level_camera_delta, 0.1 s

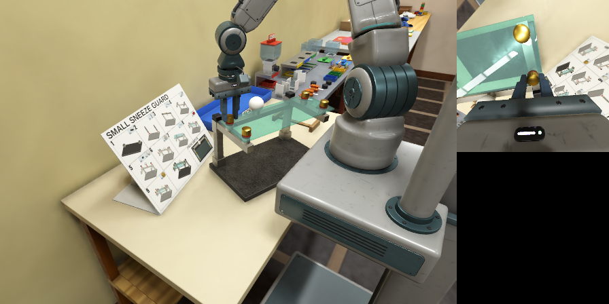R -4 382 756, -2 100 4, -89 0 -45, 25. Base. Camera 630, -1 56 83, 100 2 0

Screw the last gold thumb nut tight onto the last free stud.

R501500500500513500475 B500500500
